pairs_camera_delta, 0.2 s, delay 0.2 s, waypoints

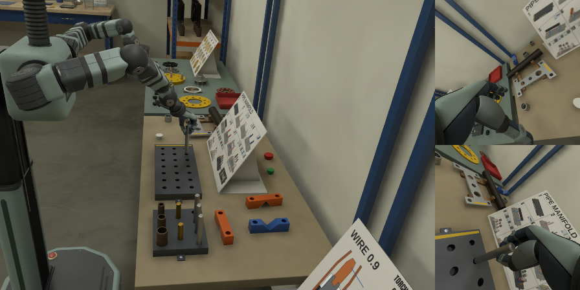R -126 -56 1532, -5 87 49, 78 -27 56, 8, tips 12 30 104, 20 52 105, 5 48 105, -8 36 47. L -300 -299 1719, -8 88 46, -83 20 -52, 81, tips 13 10 103, 18 -89 104, 3 -89 105, -11 -90 102. Base. Camera 808, 8 -88 -46

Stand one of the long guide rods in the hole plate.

R: position x=+0 y=+7 z=+3 rotation rx=-0.1 ry=-0.2 rz=+0.5 grip=-8 thumb thumb_x=+1 thumb_y=+10 thumb_z=-3 index index_x=-1 index_y=-7 index_z=-2 middle middle_x=+1 middle_y=-3 middle_z=-1 ring ring_x=+0 ring_y=-1 ring_z=+2 | L: position x=+0 y=+0 z=+0 | base forward=+0 left=+0 turn_left=+0.0
